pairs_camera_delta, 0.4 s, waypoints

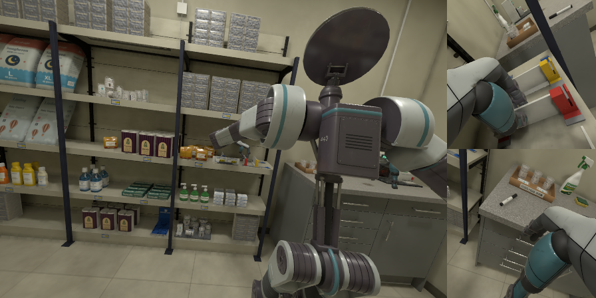R 899 182 902, -26 95 16, 6 -15 99, 119, tips 21 -14 152, 30 130 154, 6 130 155. L 202 78 1502, 7 97 23, -98 11 -14, 3, tips 17 -46 152, 30 -67 155, 5 -70 155. Base. Camera 403, 12 -97 -20

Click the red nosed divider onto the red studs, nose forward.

R: position x=+0 y=+1 z=+0 thumb thumb_x=+0 thumb_y=+0 thumb_z=+0 index index_x=+0 index_y=+0 index_z=+0 middle middle_x=+0 middle_y=+0 middle_z=+0 | L: position x=-31 y=-34 z=+5 rotation rx=+6.1 ry=+1.9 rz=+0.6 grip=+28 thumb thumb_x=+4 thumb_y=+15 thumb_z=+1 index index_x=+0 index_y=-16 index_z=+0 middle middle_x=+1 middle_y=-12 middle_z=-1 | base forward=+0 left=+0 turn_left=+0.0
